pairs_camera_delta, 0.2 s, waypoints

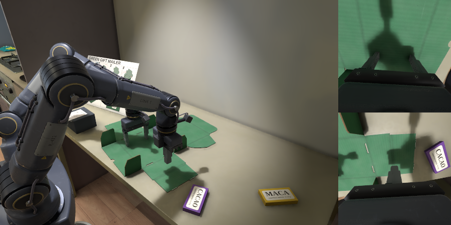R -5 170 817, 2 89 46, 60 36 -72, 0. L -146 126 1029, 2 89 46, -81 29 -52, 86. Base. Camera 599, -2 -89 -46

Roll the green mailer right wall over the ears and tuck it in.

R: position x=+32 y=+21 z=-35 rotation rx=-0.1 ry=+0.1 rz=-0.1 grip=+1 | L: position x=+0 y=+15 z=+7 rotation rx=+0.0 ry=+0.0 rz=+0.0 grip=+1 | base forward=+0 left=+0 turn_left=+0.0
